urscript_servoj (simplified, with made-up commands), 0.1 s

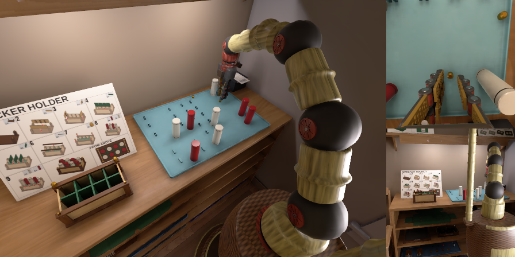R joints 18 32 21 65 0 62 -112, 710 -218 858, 0 0 -100, 100 6 0, 26. Torso joints 70. Base. Camera 58 383 1458, 58 -38 -72, -49 -87 7
servoj([0.3111, 0.5563, 0.3649, 1.1280, 0.0001, 1.0836, -1.9470])
rq_move(205)
set_torso([0.070])
set_base([0.000, 0.000, 0.0000])

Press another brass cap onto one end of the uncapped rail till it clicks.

servoj([0.3113, 0.5611, 0.3731, 1.1325, 0.0005, 1.0675, -1.9561])
